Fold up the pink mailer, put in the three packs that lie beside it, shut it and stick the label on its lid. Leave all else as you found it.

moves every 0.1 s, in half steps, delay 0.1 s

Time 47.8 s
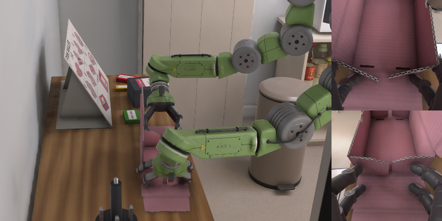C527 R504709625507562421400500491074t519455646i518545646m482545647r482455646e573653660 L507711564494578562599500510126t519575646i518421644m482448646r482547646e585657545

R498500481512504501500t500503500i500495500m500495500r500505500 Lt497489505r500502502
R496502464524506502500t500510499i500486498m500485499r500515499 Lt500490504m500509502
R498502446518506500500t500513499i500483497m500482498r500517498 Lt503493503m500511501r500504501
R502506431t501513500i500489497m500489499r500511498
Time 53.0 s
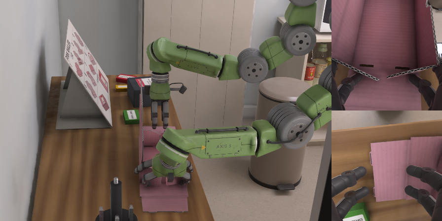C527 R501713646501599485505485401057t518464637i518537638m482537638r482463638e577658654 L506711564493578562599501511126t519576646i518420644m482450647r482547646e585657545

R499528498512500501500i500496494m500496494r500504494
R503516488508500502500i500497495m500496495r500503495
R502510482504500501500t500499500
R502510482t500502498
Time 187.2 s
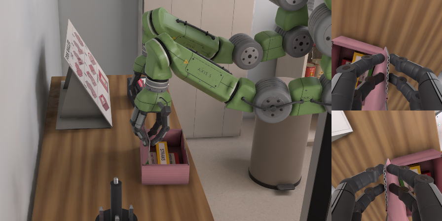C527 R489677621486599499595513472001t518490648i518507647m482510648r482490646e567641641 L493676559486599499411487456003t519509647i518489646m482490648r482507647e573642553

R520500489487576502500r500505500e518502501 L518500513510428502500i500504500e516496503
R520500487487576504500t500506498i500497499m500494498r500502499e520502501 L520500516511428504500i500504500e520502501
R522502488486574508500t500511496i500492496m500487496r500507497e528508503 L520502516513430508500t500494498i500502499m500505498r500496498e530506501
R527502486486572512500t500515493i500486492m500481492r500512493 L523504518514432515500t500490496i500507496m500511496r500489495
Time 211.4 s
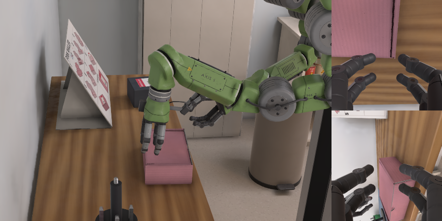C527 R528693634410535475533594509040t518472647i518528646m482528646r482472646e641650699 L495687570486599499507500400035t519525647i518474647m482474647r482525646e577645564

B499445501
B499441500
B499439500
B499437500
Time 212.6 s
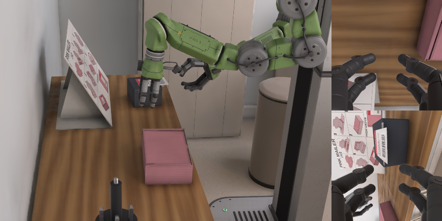C527 R523693707410535474533594509040t518472647i518528646m482528646r482472646e636651771 L490687643486599498508500400035t519525647i518474647m482474647r482525646e573645636

B500481500
B500490500
hold
hold
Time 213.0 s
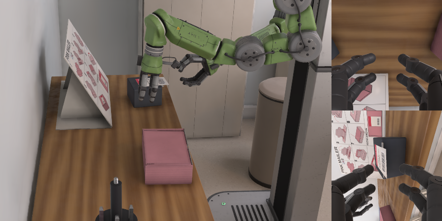C527 R523693716410535474533594509040t518472647i518528646m482528646r482472646e635651780 L489687652486599498508500400035t519525647i518474647m482474647r482525646e572645645

hold
hold
hold
hold
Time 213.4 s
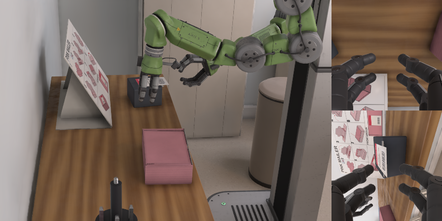C527 R523693714410535474533594509040t518472647i518528646m482528646r482472646e635651780 L490687651486599499508500400035t519525647i518474647m482474647r482525646e572645644

hold
hold
hold
R487510496t500505500i500495500m500495500r500504500
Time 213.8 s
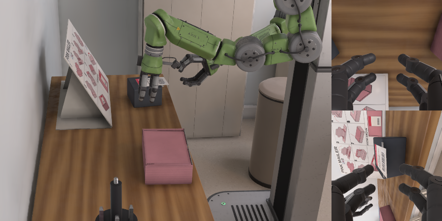C527 R523693715410535474533594509040t518472647i518528646m482528646r482472646e635651780 L490687651486599499508500400035t519525647i518474647m482474647r482525646e572645645

R471518493
R461520489500502500500t500505500r500504500
R457518488t500505500i500495500m500495500r500504500
R459512489t500505500i500495500m500495500r500504500
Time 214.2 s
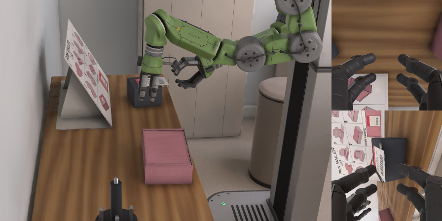C527 R517697714410534475533594509031t518477647i518524646m482524646r482475646e635655772 L490687651486599499508500400035t519525647i518474647m482474647r482525646e572645645

R463504489t500505500r500504500
R467500490t500505500i500495500m500495500r500504500
R469498490t500505500i500495500m500495500r500504500
R483498493t500505500m500495500r500504500
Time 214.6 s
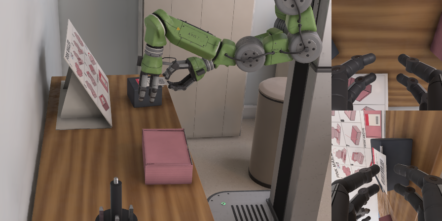C527 R509698711410534475533594509020t518483647i518519646m482519646r482480646e631659763 L489687651486599499508500400035t519525647i518474647m482474647r482525646e572645645

Rt500505500i500495500m500495500r500504500
R502500500t500505500i500495500m500495500r500504500
Rt500505500i500495500m500495500r500504500
Rt500505500i500495500m500495500r500504500
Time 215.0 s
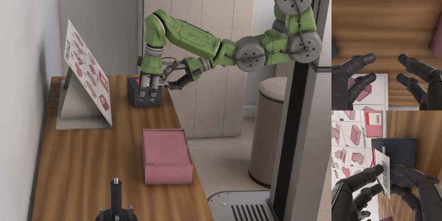C527 R506698711410535475533594509009t518489647i518513647m482513647r482484646e630659761 L489687651486599499508500400035t519525647i518474647m482474647r482525646e572645645

Rt500505500i500495500m500495500r500504500
Rt500504500i500495500m500495500r500504500
Rt500501500i500495500m500495500r500504500
R502494500i500500499r500504501
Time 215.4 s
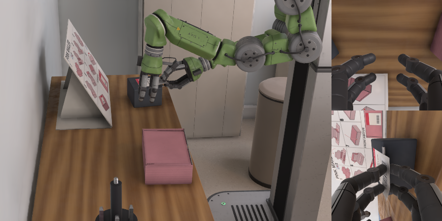C527 R506698711410535475533594509000t518494647i518509647m482508647r482489646e630659761 L490687651486599499508500400035t519525647i518474647m482474647r482525646e572645645

R500490500t500499499i500500499m500499499r500504500
R500482498m500500499r500505500
R502474498t500504498i500494498m500495498r500504498
R502460498t500508497i500489496m500489495r500508496
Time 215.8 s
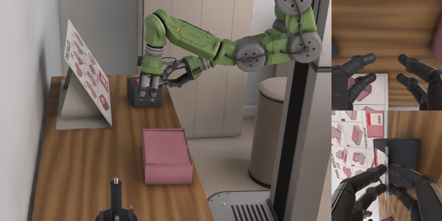C527 R506696711410535475533594509000t518493647i518509647m482507647r482492647e630659761 L490687651486599499508500400035t519525647i518474647m482474647r482525646e572645645

R504446501t500511496i500485494m500484493r500512494
R506434499500500502500r500512493
R509432494500502502500m500487494
R504454466500506500500
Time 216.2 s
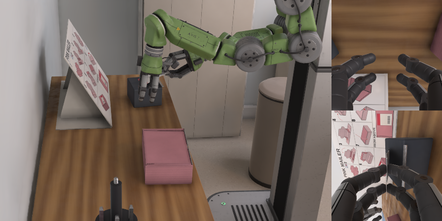C527 R507686711410535475533594509000t518495646i518507646m482505646r482493646e631655762 L490687651486599499508500400035t519525647i518474647m482474647r482525646e572645645

R497478440500512500500
R490490421500518500500
R489500406500522500500
R490502407500522500500
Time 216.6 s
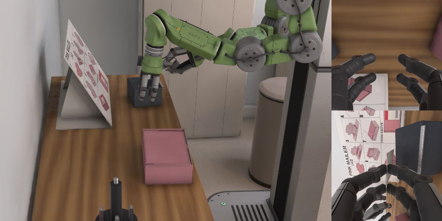C527 R506679700408535482534594506000t518495646i518507646m482505646r482493646e615661769 L490687651486599499508500400035t519525647i518474647m482474647r482525646e572645645

R496502424500516500500
R499500451500510500500
R502500480
hold
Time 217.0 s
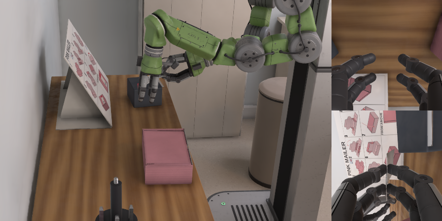C527 R504680684406534494534594502000t518495646i518507646m482505646r482493646e598668756 L489687651486599499508500400035t519525647i518474647m482474647r482525646e572645645

Re497534493
Ri500485493r500512495
hold
hold
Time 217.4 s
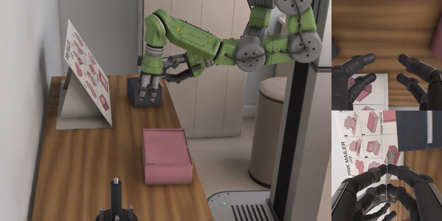C527 R504680684406534494534594502000t518495646i518507646m482505646r482493646e598668756 L489687651486599499508500400035t519525647i518474647m482474647r482525646e572645645

B500505500
B500513500
B500523500
R501498492502500500500 B499533500
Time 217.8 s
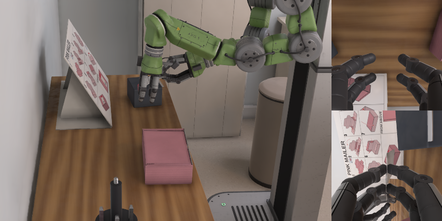C527 R505680683406534494534594501000t518495646i518507646m482504646r482493646e598668753 L490687650486599498508499400035t519525647i518474647m482474647r482525646e573645642

R502498490 B499542501
B499549501
B499554501
Rt500510495m500489495 B499559500
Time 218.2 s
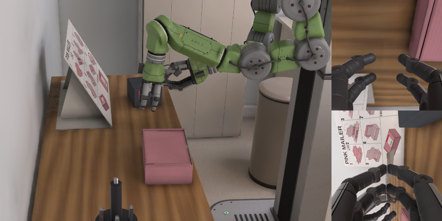C527 R506680664406534494534594502000t518495646i518507646m482504646r482493646e600668736 L492687632486599499508500400035t519525647i518474647m482474647r482525646e575645625

B500562500
B499564501
B499565501
B499564501
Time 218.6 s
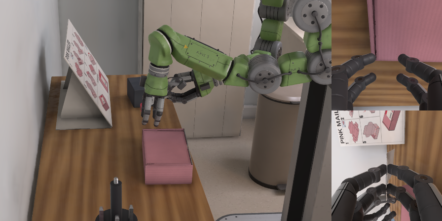C527 R509680638406534494534594502000t518495646i518507646m482505646r482493646e602668710 L494687605486599499508500400035t519525647i518474647m482474647r482525646e577645599

B499562500
B499557500
B499552501
Rr500511495 B500546501
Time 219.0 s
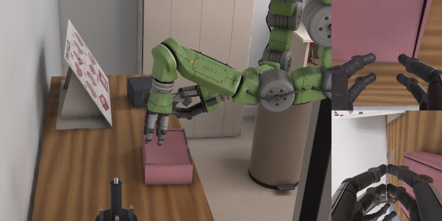C527 R512680611406534494534594503000t518495646i518507646m482505646r482493646e605668684 L497687578486599499508500400035t519525647i518474647m482474647r482525646e580645573

B500538500
B500530500
B499521501
B500511500
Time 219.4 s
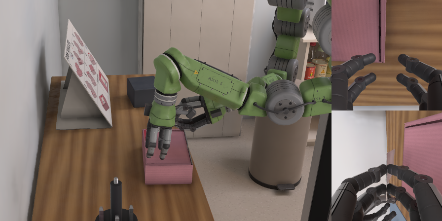C527 R513680594406534494534594503000t518495646i518507646m482504646r482493646e607668667 L499687561486599499509500400035t519525647i518474647m482474647r482525646e582645556

hold
hold
hold
hold
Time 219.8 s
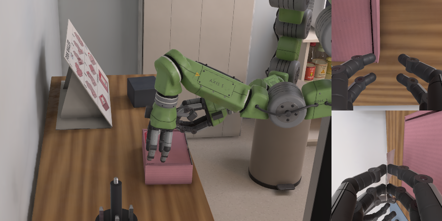C527 R514680592406534493534594502000t518495646i518507646m482504646r482493646e607668664 L499687559486599499509500400035t519525647i518474647m482474647r482525646e582645553

hold
hold
hold
hold
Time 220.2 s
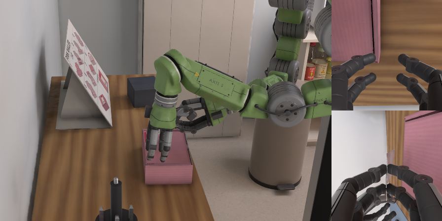C527 R514680592406534493534594503000t518495646i518507646m482504646r482493646e607668664 L499687559486599499509500400035t519525647i518474647m482474647r482525646e582645553

hold
R506510501500504500500 L500500508500502500500
R510520502500506500500 L499500518
R510526502i500484492r500510496 L498500534500502500500
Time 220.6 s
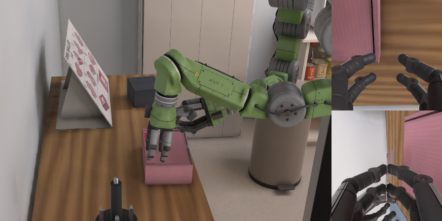C527 R514681592406534494534594502000t518495646i518507646m482504646r482493646e607668664 L499687559486599499508500400035t519525647i518474647m482474647r482525646e582645553

R508530501 L499498551
R506530501 L497500571
R508528501 L496502585
R508526500 L496506589
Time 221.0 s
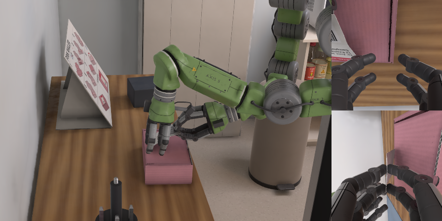C527 R515687592406534496534594502000t518495646i518507646m482504646r482492646e606669664 L498687570486599499507500400035t519525647i518474647m482474647r482525646e580644556

R508524500 L495510582
R506516499 L498520567
R504510499m500490496 L499528549
L501532527
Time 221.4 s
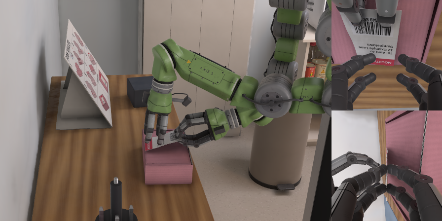C527 R517692592406534496534594501000t518495646i518507646m482504646r482492646e606669665 L497690587486599498507499400035t519525647i518474647m482474647r482525646e576643562

L500530508
R502500500 L502526502
L502522500
L502514498
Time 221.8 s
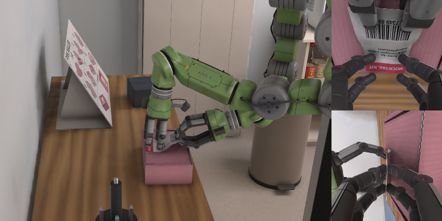C527 R517693592406534496534594502000t518495646i518507646m482504647r482492646e606669665 L496697591486599499507500400035t519525647i518474647m482474647r482525646e576646563

L504514499
hold
hold
hold
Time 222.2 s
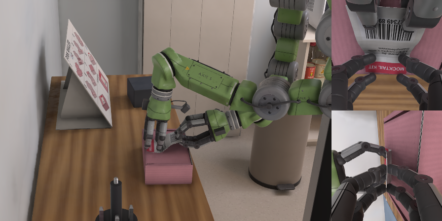C527 R517693592406534496534594502000t518495646i518507646m482505647r482493646e606669665 L496697591486599499507500400034t519525646i518475646m482474647r482525646e576646563

Rt500506497i500492496m500495498r500505498
Rt500501500i500499500m500499500r500501500 Li500499501
Rt500499500i500501500m500501500r500499500
Rt500498500i500502500m500502500r500498500 Lt499500501
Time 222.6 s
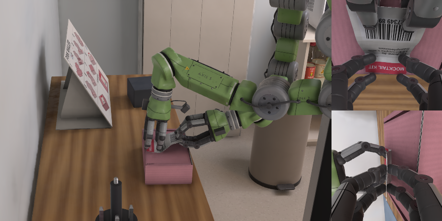C527 R517693592406534496534594502000t518495646i518507646m482505647r482492646e606669665 L496697591486599499507500400034t519525646i518475646m482474647r482525646e576646563

Rt500498500i500502500r500498500
Rt500497500i500503500m500503500r500497500
Rt500493500i500508500m500508500r500494500 Lt500501501
Ri500509500r500495500
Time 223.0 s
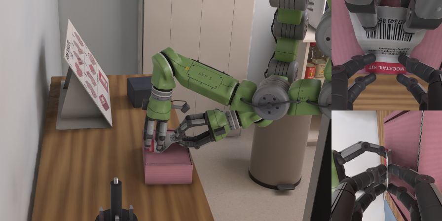C527 R517693592406534496534594502001t518492647i518509647m482507647r482490647e606669665 L496697591486599499508500400034t518525646i518475646m482474647r482525646e576646563

Rt500495500i500509500r500497500
Li500498502
R502500500
R504500501
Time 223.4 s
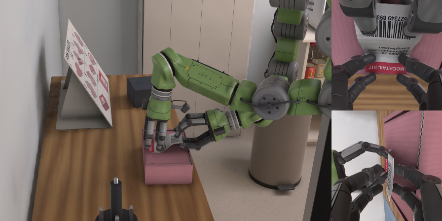C527 R517693592406534496534594502015t518486647i518516646m482514647r482485647e606669665 L496697591486599499507500400034t518525647i518475646m482474647r482525646e576646563

R508500501
R512500500
R518500501i500502500
R526500503i500501500
